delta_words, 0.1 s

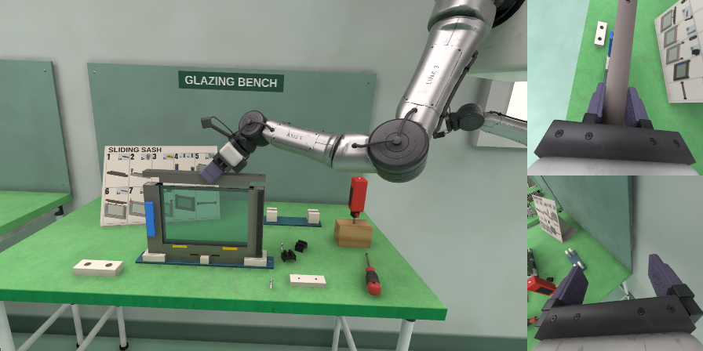R 579 89 1064, -76 34 55, 59 0 81, 94. L -135 193 704, -71 71 1, 2 0 100, 30. Base. Camera 455, 1 26 96, 100 -4 0

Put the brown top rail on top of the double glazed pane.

R right 0 L left 1 down 1 away 1 tipaway 0 close 30 B500500500
